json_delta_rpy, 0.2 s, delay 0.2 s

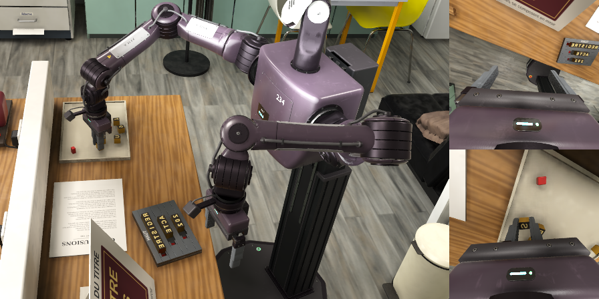R 527 -391 862, -1 0 -100, 19 -98 0, 21. L 457 332 1126, 0 0 -100, 0 -100 0, 110. Base. Camera 881 973 2029, -41 -65 -64, -89 45 10

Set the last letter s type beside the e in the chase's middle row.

{"right": {"position": {"x": -3.4, "y": 20.4, "z": 10.0}, "rotation": {"roll": 0.1, "pitch": -0.1, "yaw": 3.6}, "grip": 0.00}, "left": {"position": {"x": -0.1, "y": -0.3, "z": 0.1}}}
